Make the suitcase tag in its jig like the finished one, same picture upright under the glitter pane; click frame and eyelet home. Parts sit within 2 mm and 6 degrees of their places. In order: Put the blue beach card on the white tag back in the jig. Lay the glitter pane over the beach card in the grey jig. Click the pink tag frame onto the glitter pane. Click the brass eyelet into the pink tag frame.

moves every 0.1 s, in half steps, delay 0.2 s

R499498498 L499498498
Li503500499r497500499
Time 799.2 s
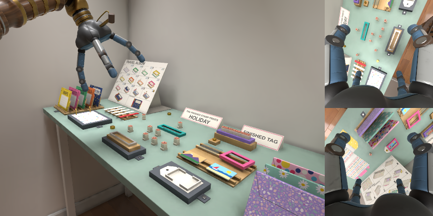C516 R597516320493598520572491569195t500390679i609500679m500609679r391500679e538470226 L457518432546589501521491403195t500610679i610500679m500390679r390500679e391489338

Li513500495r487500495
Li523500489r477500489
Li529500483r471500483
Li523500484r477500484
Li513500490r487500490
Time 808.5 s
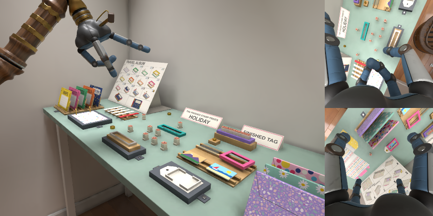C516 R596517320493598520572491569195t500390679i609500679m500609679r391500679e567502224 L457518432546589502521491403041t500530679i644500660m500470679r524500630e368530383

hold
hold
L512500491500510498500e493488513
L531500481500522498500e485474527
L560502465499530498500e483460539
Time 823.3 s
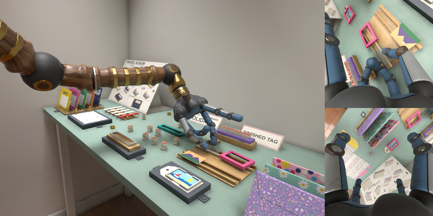C516 R597517320493598520572492569195t500390679i609500679m500609679r391500679e567502224 L538570407546573450426500432024t500524680i644500659m500480681r524500630e411517396

L480486471t500499499
hold
L500500500498502500500
hold
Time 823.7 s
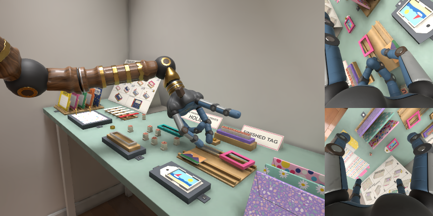C516 R596516320493598520572491569195t500390679i609500679m500609679r391500679e567502224 L534566399546574451427500432022t500522679i644500659m500480680r524500630e405520394

hold
Lt500504499m500496500
Lt500505499
Lt500506500
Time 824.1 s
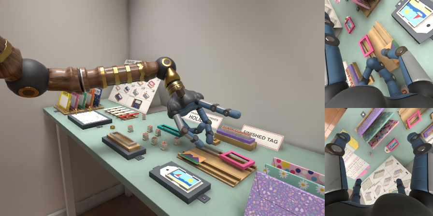C516 R597516320493598520572491569195t500390679i609500679m500609679r391500679e567502224 L534566399546574450426500433023t500523679i644500659m500480680r524500630e405520394

Lt500505501m500496500
Lm500496500
Lm500496500
Lm500496500
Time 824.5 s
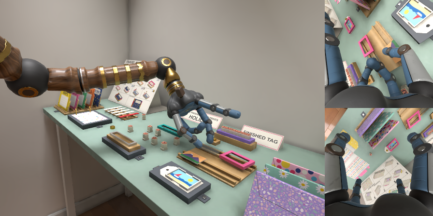C516 R597517320493598520572491569195t500390679i609500679m500609679r391500679e567502224 L534566399546574450426500433034t500529679i644500659m500476680r524500630e405520394

Lm500496500
Lm500496500
Lm500498499
hold
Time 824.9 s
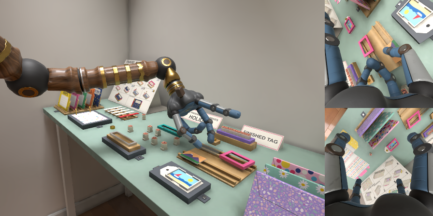C516 R597516320493598520572491569195t500390679i609500679m500609679r391500679e567502224 L534566399546574450426500433040t500530679i644500659m500470680r524500630e405520394

hold
L496494509
L495492523
L492494543
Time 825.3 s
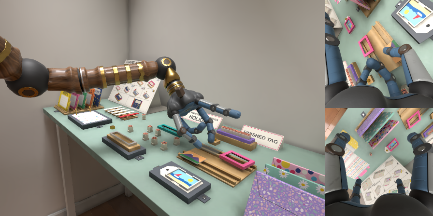C516 R597517320493598520572491569195t500390679i609500679m500609679r391500679e567502224 L534566400546574450426500433040t500530679i644500659m500470679r524500630e405519395

L489498557
L487500565
L487502563500500498500
L491506547
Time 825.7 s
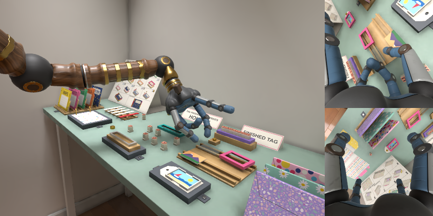C516 R597517320493598520572491569195t500390679i609500679m500609679r391500679e567502224 L532565412546573450426500433040t500530679i644500659m500470679r524500630e407515398

L493506529500500500500
L495504511
L498502501
hold
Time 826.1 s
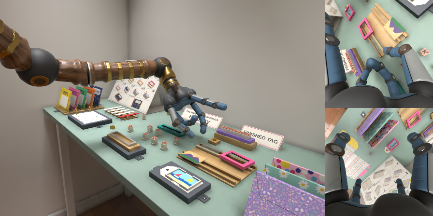C516 R597517320493598520572491569195t500390679i609500679m500609679r391500679e567502224 L531567419546573449426500433040t500530679i644500659m500470679r524500630e410512399

hold
L504500491
L512502484
L522506474e519496498
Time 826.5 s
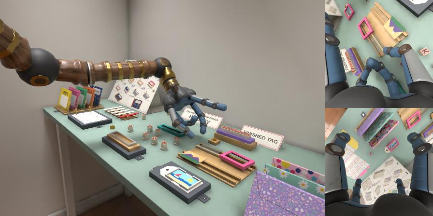C516 R597516320493598520572491569195t500390679i609500679m500609679r391500679e567502224 L532567419546573450426500433040t500530679i644500659m500470679r524500630e410513399

L528510468
L529516466
L526520469
L518520477
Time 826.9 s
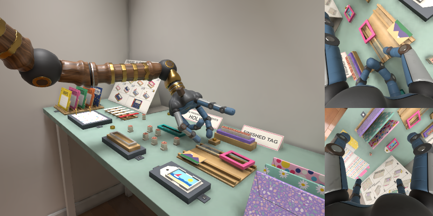C516 R597517320493598520572491569195t500390679i609500679m500609679r391500679e567502224 L537570413545573449426500433040t500530679i644500659m500470679r524500630e413513398

L509516488
hold
L499500498
hold
